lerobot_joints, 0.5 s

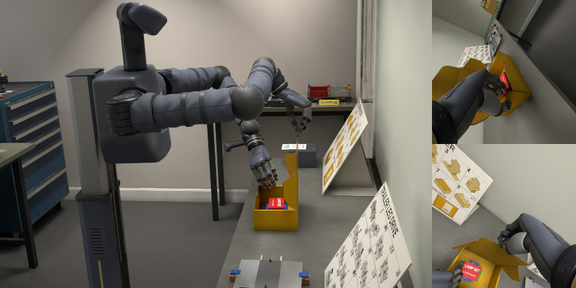R joints 95 10 -83 94 58 -95 84, 550 51 290, 0 0 -100, 100 -5 0, 0, tips 15 42 124, 22 52 126, 4 50 125, -12 51 122, -27 53 109. L joints 86 56 -120 119 78 -12 -42, 442 113 73, 41 -16 -90, 11 99 -12, 21, tips 15 -30 124, 21 -65 125, 4 -66 125, -12 -66 122, -28 -68 109. Torso joints 714. Base. Camera 447 -1646 736, -9 96 -28, 100 8 -6
{"right_j1.pos": 94.8, "right_j2.pos": 9.8, "right_j3.pos": -83.1, "right_j4.pos": 94.0, "right_j5.pos": 58.0, "right_j6.pos": -94.8, "right_j7.pos": 83.8, "right_grip.pos": 0, "right_thumb_x.pos": 14.6, "right_thumb_y.pos": 41.6, "right_thumb_z.pos": 123.9, "right_index_x.pos": 21.6, "right_index_y.pos": 51.5, "right_index_z.pos": 125.7, "right_middle_x.pos": 3.7, "right_middle_y.pos": 49.7, "right_middle_z.pos": 125.3, "right_ring_x.pos": -12.2, "right_ring_y.pos": 51.0, "right_ring_z.pos": 121.9, "right_little_x.pos": -27.5, "right_little_y.pos": 52.7, "right_little_z.pos": 108.8, "left_j1.pos": 85.9, "left_j2.pos": 56.3, "left_j3.pos": -119.8, "left_j4.pos": 118.5, "left_j5.pos": 77.9, "left_j6.pos": -12.5, "left_j7.pos": -42.1, "left_grip.pos": 22, "left_thumb_x.pos": 15.0, "left_thumb_y.pos": -29.7, "left_thumb_z.pos": 124.0, "left_index_x.pos": 20.8, "left_index_y.pos": -65.1, "left_index_z.pos": 125.2, "left_middle_x.pos": 4.1, "left_middle_y.pos": -65.7, "left_middle_z.pos": 125.4, "left_ring_x.pos": -12.4, "left_ring_y.pos": -65.7, "left_ring_z.pos": 121.7, "left_little_x.pos": -27.5, "left_little_y.pos": -68.4, "left_little_z.pos": 109.5, "t1.pos": 714.4, "forward.pos": 0.0, "left.pos": 0.0, "turn_left.pos": 0.0}

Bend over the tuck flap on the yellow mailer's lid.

{"right_j1.pos": 94.8, "right_j2.pos": 9.6, "right_j3.pos": -83.1, "right_j4.pos": 93.7, "right_j5.pos": 58.1, "right_j6.pos": -94.8, "right_j7.pos": 83.7, "right_grip.pos": 0, "right_thumb_x.pos": 15.4, "right_thumb_y.pos": 44.8, "right_thumb_z.pos": 123.3, "right_index_x.pos": 20.6, "right_index_y.pos": 47.5, "right_index_z.pos": 124.7, "right_middle_x.pos": 3.8, "right_middle_y.pos": 49.4, "right_middle_z.pos": 125.2, "right_ring_x.pos": -12.2, "right_ring_y.pos": 50.9, "right_ring_z.pos": 122.0, "right_little_x.pos": -27.5, "right_little_y.pos": 52.6, "right_little_z.pos": 108.9, "left_j1.pos": 83.3, "left_j2.pos": 55.5, "left_j3.pos": -119.9, "left_j4.pos": 116.7, "left_j5.pos": 76.2, "left_j6.pos": -10.8, "left_j7.pos": -42.1, "left_grip.pos": 22, "left_thumb_x.pos": 15.0, "left_thumb_y.pos": -28.7, "left_thumb_z.pos": 124.0, "left_index_x.pos": 20.8, "left_index_y.pos": -65.1, "left_index_z.pos": 124.8, "left_middle_x.pos": 4.1, "left_middle_y.pos": -64.7, "left_middle_z.pos": 125.3, "left_ring_x.pos": -12.4, "left_ring_y.pos": -65.6, "left_ring_z.pos": 121.8, "left_little_x.pos": -27.5, "left_little_y.pos": -67.9, "left_little_z.pos": 109.4, "t1.pos": 714.3, "forward.pos": 0.0, "left.pos": 0.0, "turn_left.pos": 0.0}
